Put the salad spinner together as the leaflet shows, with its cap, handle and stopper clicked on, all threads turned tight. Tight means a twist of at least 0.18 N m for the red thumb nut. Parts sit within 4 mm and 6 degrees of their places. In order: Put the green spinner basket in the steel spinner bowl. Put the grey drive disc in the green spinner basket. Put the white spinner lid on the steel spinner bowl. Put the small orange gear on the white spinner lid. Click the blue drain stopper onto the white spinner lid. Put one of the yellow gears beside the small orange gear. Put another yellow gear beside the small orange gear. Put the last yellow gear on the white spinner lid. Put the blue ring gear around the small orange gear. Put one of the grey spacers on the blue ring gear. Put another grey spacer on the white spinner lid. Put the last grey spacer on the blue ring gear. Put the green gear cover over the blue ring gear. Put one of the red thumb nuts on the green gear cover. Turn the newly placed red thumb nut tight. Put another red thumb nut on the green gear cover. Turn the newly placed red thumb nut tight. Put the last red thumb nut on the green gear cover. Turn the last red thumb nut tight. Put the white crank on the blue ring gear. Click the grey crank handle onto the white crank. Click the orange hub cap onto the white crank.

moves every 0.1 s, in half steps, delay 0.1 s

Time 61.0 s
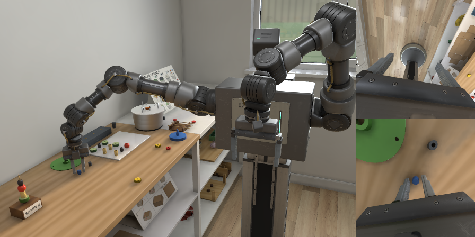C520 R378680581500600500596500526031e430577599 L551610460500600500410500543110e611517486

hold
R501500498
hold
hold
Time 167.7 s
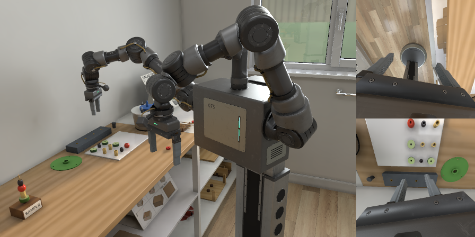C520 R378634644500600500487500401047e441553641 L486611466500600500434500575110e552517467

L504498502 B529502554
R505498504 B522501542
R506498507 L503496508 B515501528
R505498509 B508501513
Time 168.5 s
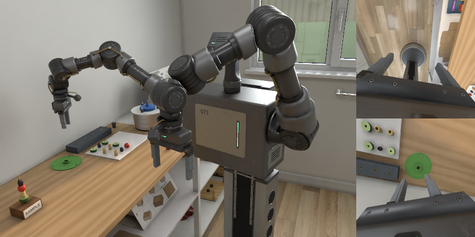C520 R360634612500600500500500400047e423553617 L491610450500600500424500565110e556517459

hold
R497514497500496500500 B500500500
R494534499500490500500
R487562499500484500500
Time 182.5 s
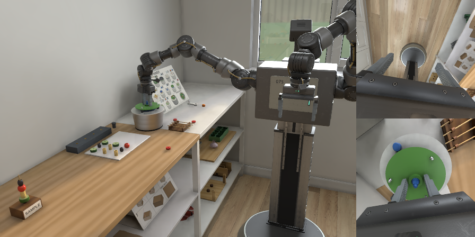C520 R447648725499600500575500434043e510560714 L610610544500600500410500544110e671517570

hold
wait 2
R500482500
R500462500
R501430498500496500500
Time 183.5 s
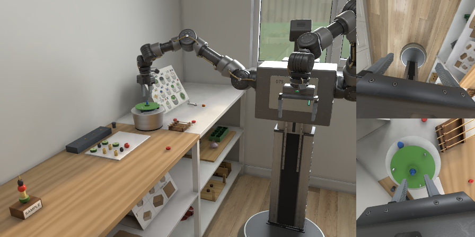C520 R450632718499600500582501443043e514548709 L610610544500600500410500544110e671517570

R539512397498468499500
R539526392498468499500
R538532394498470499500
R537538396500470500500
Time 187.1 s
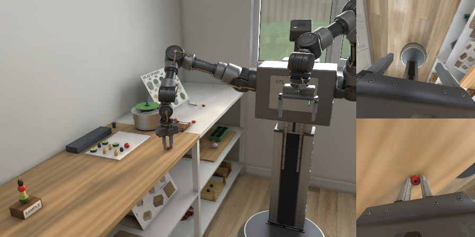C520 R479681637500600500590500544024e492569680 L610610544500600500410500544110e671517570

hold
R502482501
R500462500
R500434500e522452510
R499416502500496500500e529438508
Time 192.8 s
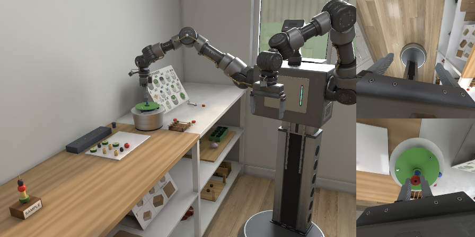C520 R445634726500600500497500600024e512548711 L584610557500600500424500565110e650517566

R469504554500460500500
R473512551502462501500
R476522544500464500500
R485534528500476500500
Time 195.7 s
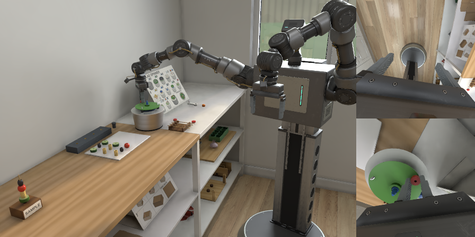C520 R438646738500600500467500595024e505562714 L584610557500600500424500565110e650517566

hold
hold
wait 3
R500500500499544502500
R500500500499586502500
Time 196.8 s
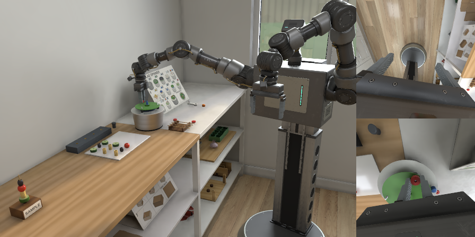C520 R438646738500600500549500587024e504565715 L584610557500600500424500565110e650517566

R501500498500616500500
R501500498500616500500
R500500500500616500500
R500500500500616500500
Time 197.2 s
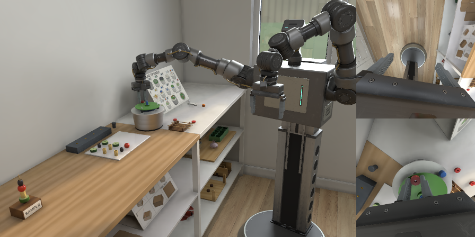C520 R438646738500600500596500527024e503570715 L584610557500600500424500565110e650517566

R500500500500616500500
R501500498500616500500
R501500498500616500500
R501500498500616500500
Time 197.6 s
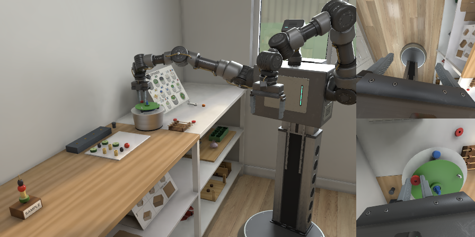C520 R438646738500600500587500451024e500575713 L584610557500600500424500565110e650517566

R500500500500614500500e492516492
R500500500500614500500e497506497
R500500500500616500500e500500500
R500500500500618500500e500500500
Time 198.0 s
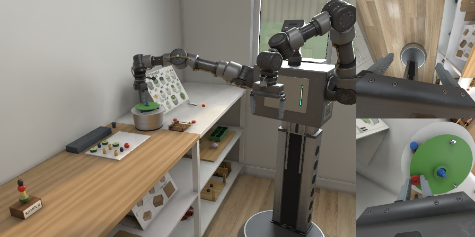C520 R438646738500600500528500404024e499577712 L584610557500600500424500565110e649517566

R500500500500616500500e500500500
R501500498500608500510e500500500
R501500498500572500500
R501500498500532500500
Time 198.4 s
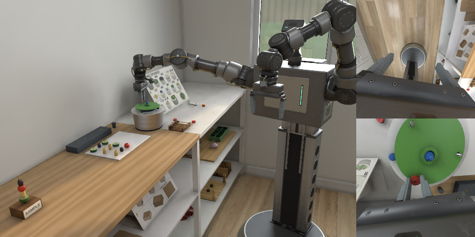C520 R438646738500600500461500408025e499577712 L584610557500600500424500565110e649517566

hold
R500498500500494500500
R502498501500454500500
R502500501500410500500
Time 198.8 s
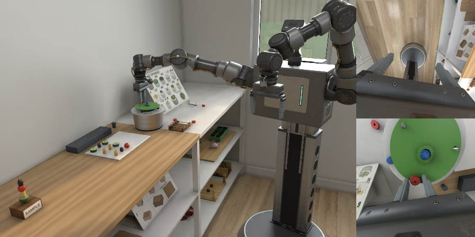C520 R438646737500600500467500405034e499576712 L584611557500600500424500565110e649517566

R502500501500382500500
R500498500500376500500
R500496500500376500500
R500498500500376500500
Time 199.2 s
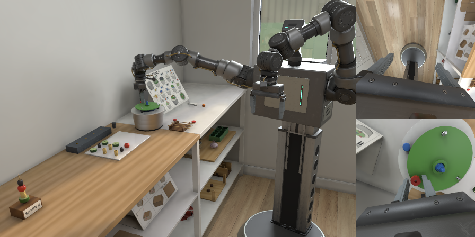C520 R438646738500600500546500411034e502571714 L584610557500600500424500565110e649517566

R500500500500376500500
R500500500500376500500
R500498500499376502500
R500498500499376502500
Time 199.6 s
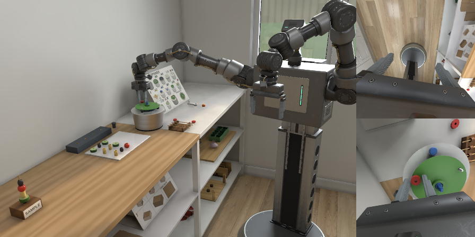C520 R438646738500600500597500474034e504566715 L584610557500600500424500565110e649517566

R500498500499376502500
R500498500500376500500
R503500499500376500500
R500500500500378500500
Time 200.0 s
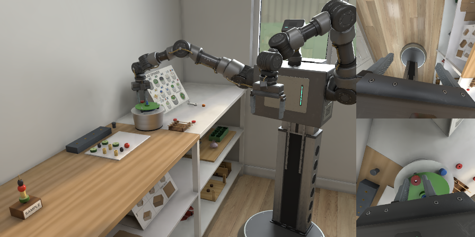C520 R438646738500600500584500555034e505563714 L584610557500600500424500565110e649517566

R500498500499378502500
R500498500500376500500
R502498501500376500500
R500500500500376500500
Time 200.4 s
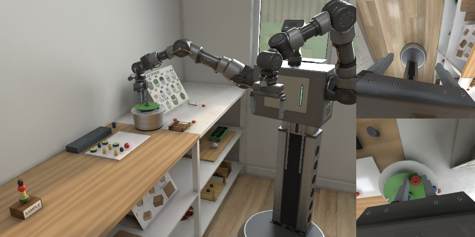C520 R438646738500600500516500599034e505561712 L584610557500600500424500565110e649517566

R500500500499376502500
R500500500499376502500
R501500498500376500500
R501498498500376500500
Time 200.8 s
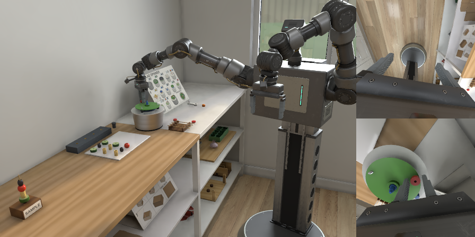C520 R438646738500600500437500578034e504562710 L584610557500600500424500565110e649517566

R501500498498378499500
R500500500498378499500
R502500501500376500500
R502500501500376500500e490532507
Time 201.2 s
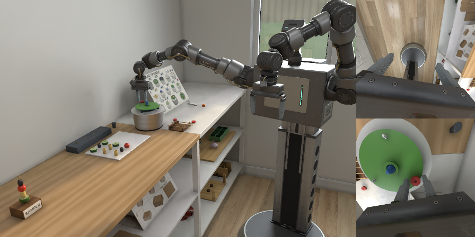C520 R438646738500600500400500506034e503565710 L584610557500600500424500565110e649517566

R500498500500376500500
R500500500498384499500
R500500500498422499500
hold
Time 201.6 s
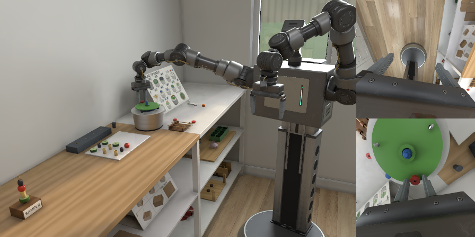C520 R438646738500600500422500437034e501572713 L584610557500600500424500565110e650517566

R503500499500494500500
hold
hold
hold
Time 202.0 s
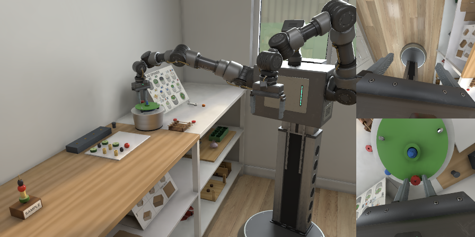C520 R438646738500600500424500435034e501572713 L584610557500600500424500565110e650517566

R500500500500500500466
hold
hold
hold
hold
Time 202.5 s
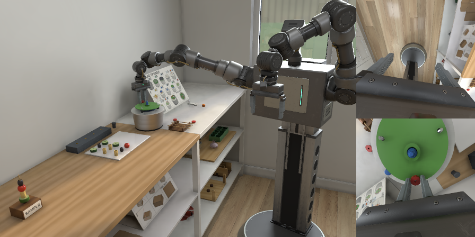C520 R438646738500600500424500435024e501572713 L584610557500600500424500565110e650517566

hold
R500498500500524500500
R500498500500568500500
R501498498500602500500
R501498498500616500500
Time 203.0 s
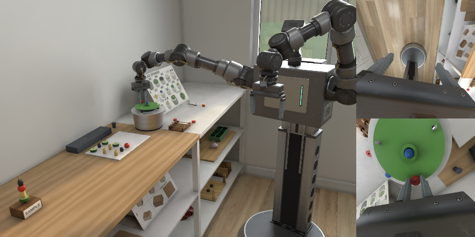C520 R438646738500600500409500458024e502569711 L584610557500600500424500565110e650517566

R501498498500620500500
R501498498500618500500
R500498500500618500500
R500498500500618500500
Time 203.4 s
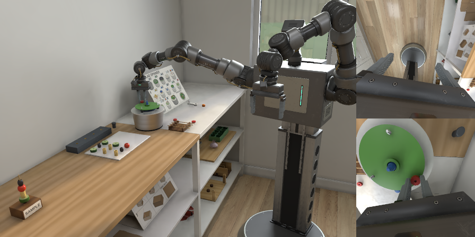C520 R438646738500600500407500536024e503564710 L584610557500600500424500565110e650517566

R500498500500620500500
R501498498500620500500
R501498498500618500500
R501498498500618500500
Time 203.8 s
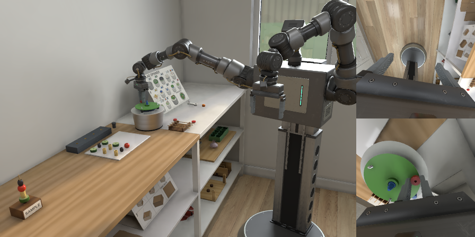C520 R438646738500600500461500592024e505561711 L584610557500600500424500565110e650517566

R500498500500618500500
R500498500500618500500
R500498500500618500500
R500498500500618500500
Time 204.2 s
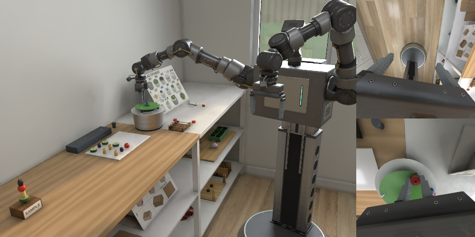C520 R438646738500600500539500592024e505561713 L584610557500600500424500565110e650517566

R500498500500618500500
R501498498500618500500
R501498498500620500500
R500498500500618500500
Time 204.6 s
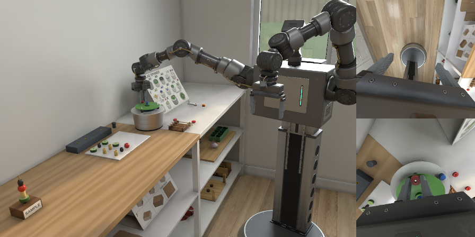C520 R438646738500600500593500536024e505563715 L584610557500600500424500565110e650517566

R500498500500618500500
R500498500500618500500
R501498498500620500500
R503498499500618500500
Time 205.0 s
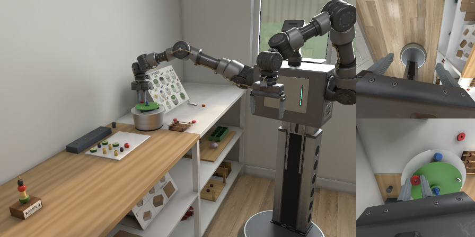C520 R438646738500600500591500459024e503568715 L584610557500600500424500565110e650517566

R503498499500594500510
R502498501500552500509
R500498500
hold
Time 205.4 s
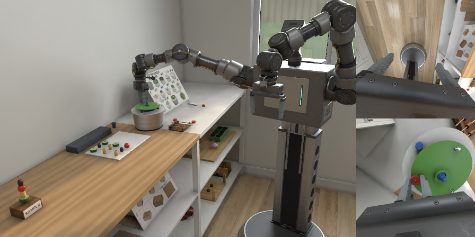C520 R438646738500600500557500418032e502570715 L584610557500600500424500565110e650517566

hold
hold
R500500500500476500500
R500500500500432500500
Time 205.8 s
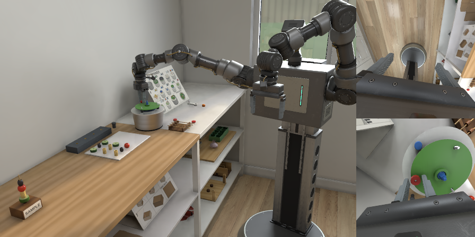C520 R438646738500600500561500421033e502570715 L584610557500600500424500565110e650517566

R503498499500394500500
R503498499500380500500
R501498498500378500500
R500500500500378500500
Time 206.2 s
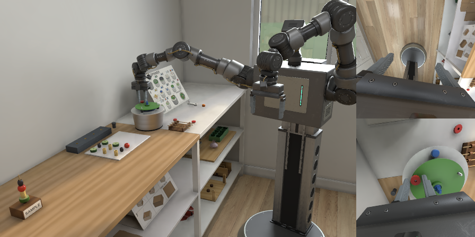C520 R438646738500600500599500484033e504566715 L584610557500600500424500565110e650517566

R500500500500378500500
R500500500500378500500
R500500500500380500500
R500498500500380500500
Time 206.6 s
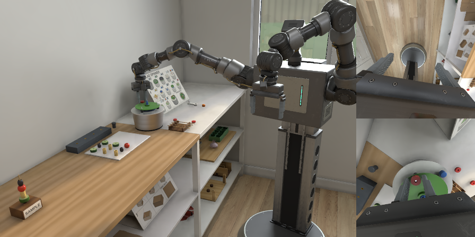C520 R438646738500600500579500561033e505563714 L584610557500600500424500565110e650517566

R500498500500380500500
R502500501500376500500
R502500501500376500500
R500498500499378502500
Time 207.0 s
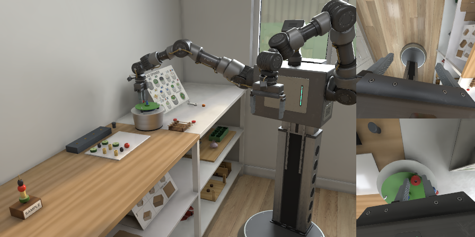C520 R438646738500600500509500600033e505561712 L584610557500600500424500565110e650517566

R500498500497378501500
R501500498498378499500
R500500500500378500500
R500500500500378500500
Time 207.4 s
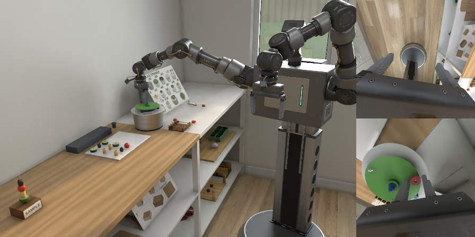C520 R438646738500600500433500574033e504562711 L584610557500600500424500565110e650517566

R500500500500378500500
R501500498500380500500
R501500498500378500500e489526504
R502498501498380499500
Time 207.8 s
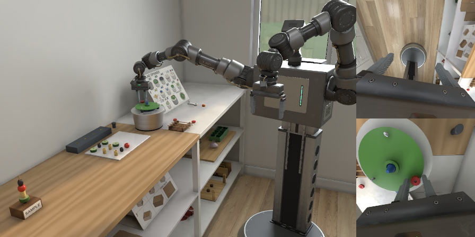C520 R438646737500600500400500502033e502565710 L584610557500600500424500565110e650517566

R502500501498378499500
R500500500498380499500
R501500498500378500500
R501498498500378500500
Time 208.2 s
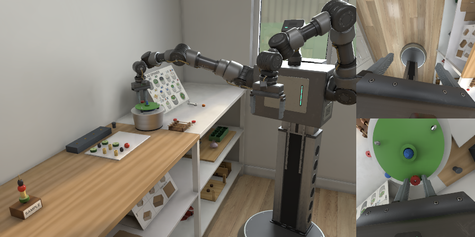C520 R438646738500600500431500428033e501572713 L584610557500600500424500565110e650517566

R503500499500378500500
R502500501498378499500e499536526
R502500501500402500500
R500500500500448500500
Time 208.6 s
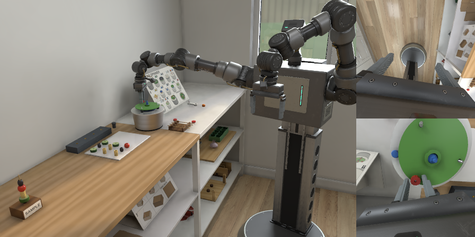C520 R438646738500600500501500400033e501579717 L584610557500600500424500565110e650517566

R500500500500484500500
hold
R501498498
R500498500500500500467
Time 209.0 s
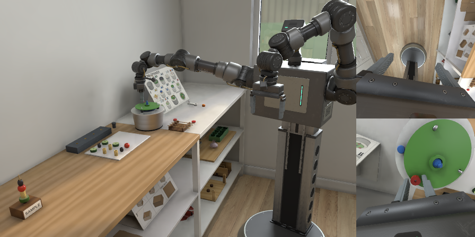C520 R438646738500600500509500400033e501580718 L584610557500600500424500565110e650517566

hold
hold
hold
R501500498500508500500
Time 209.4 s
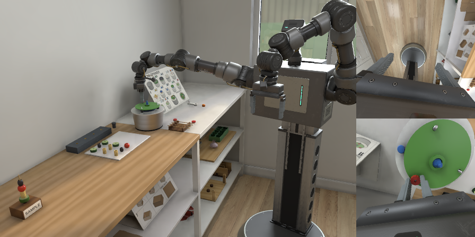C520 R438646738500600500509500400024e501580718 L584610557500600500424500565110e650517566

R501500498500544500500
R501500498500586500500
R501500498500612500500
R501500498500616500500
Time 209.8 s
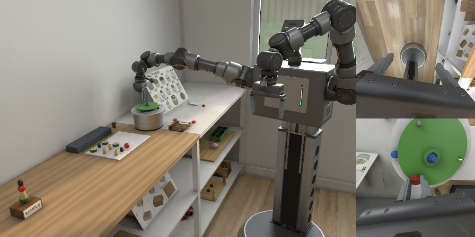C520 R438646738500600500463500407024e501575715 L584610557500600500424500565110e650517566

R500500500500616500500
R500500500500618500500
R500500500500618500500
R501500498500616500500
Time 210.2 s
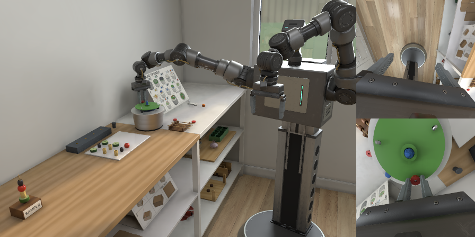C520 R438646738500600500408500460024e502569711 L584610557500600500424500565110e650517566

R501500498500616500500
R501500498500616500500
R498500499500616500500
R498500499500618500500
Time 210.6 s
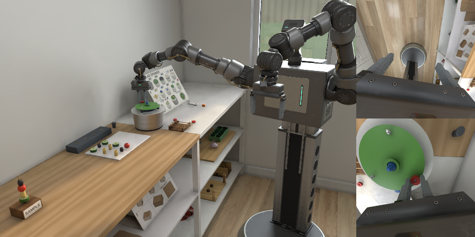C520 R438646738500600500407500537024e503564710 L584610557500600500424500565110e650517566

R500500500500616500500
R501500498500616500500
R501500498500616500500
R501500498500618500500
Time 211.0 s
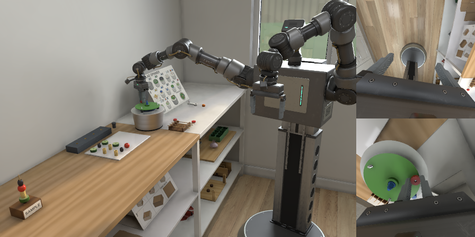C520 R438646738500600500460500592024e505561711 L584610557500600500424500565110e650517566

R500500500500618500500
R500500500500616500500
R500500500500616500500
R498500499500616500500
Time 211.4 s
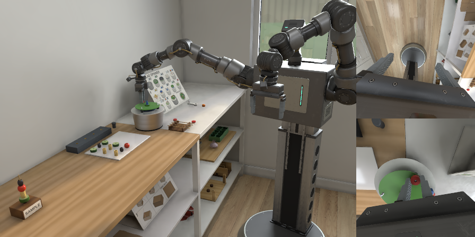C520 R438646738500600500537500593024e505561713 L584610557500600500424500565110e650517566

R500500500500618500500
R500500500500616500500
R500500500500616500500
R500500500500616500500
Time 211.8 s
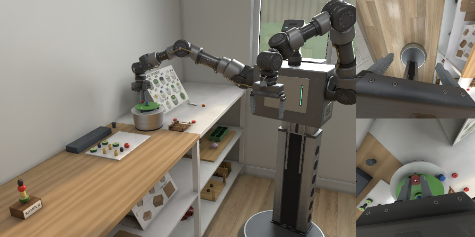C520 R438646738500600500592500540024e505564715 L584610557500600500424500565110e650517566

R500500500500618500500
R500500500500616500500
R500500500500618500500
R501500498500610500510
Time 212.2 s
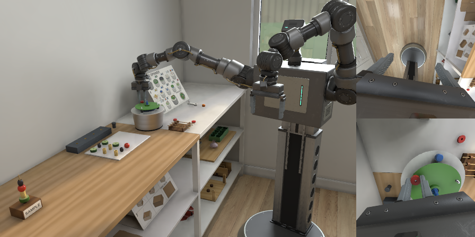C520 R438646738500600500593500463024e504568715 L584610557500600500424500565110e650517566

R501500498500572500509
hold
R500500500500506500500
R500500500500492500500
